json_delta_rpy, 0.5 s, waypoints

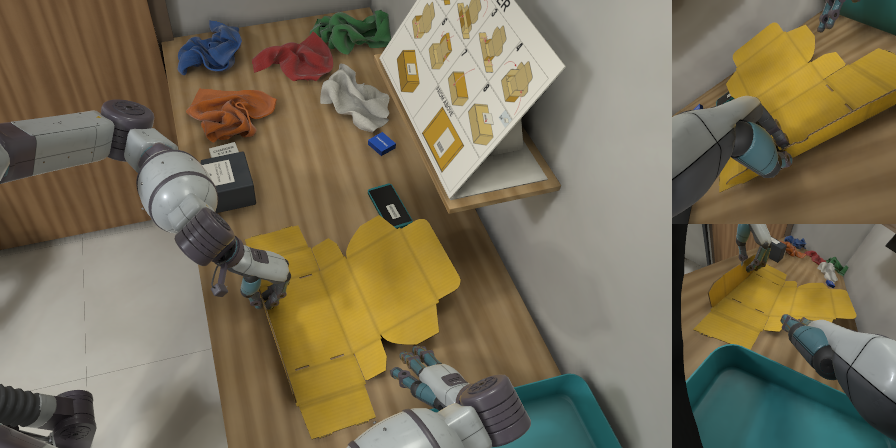R 841 -272 63, -13 -8 -99, 4 100 -9, 35, tips 72 128 91, 37 177 119, 7 190 125. L 598 66 50, -13 -2 -99, -99 -10 13, 0, tips 22 -47 152, 30 -64 153, 5 -65 153. Base. Camera 549 -699 1239, 16 61 -78, 96 -26 0

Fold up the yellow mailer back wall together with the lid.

{"right": {"position": {"x": 1.5, "y": 35.4, "z": -22.7}, "rotation": {"roll": -0.7, "pitch": 9.4, "yaw": -13.8}, "thumb": {"thumb_x": 0.7, "thumb_y": 0.0, "thumb_z": 0.0}, "index": {"index_x": -0.1, "index_y": 0.1, "index_z": -0.1}, "middle": {"middle_x": -0.1, "middle_y": -0.5, "middle_z": 0.4}}, "left": {"position": {"x": -7.4, "y": 60.1, "z": -0.9}, "rotation": {"roll": -0.1, "pitch": 0.2, "yaw": 5.0}, "thumb": {"thumb_x": 4.6, "thumb_y": -29.0, "thumb_z": -13.0}, "index": {"index_x": -0.6, "index_y": 15.9, "index_z": -7.1}, "middle": {"middle_x": 1.6, "middle_y": 9.1, "middle_z": -4.7}}, "base": {"forward": 0.1, "left": 0.1, "turn_left": 0.0}}
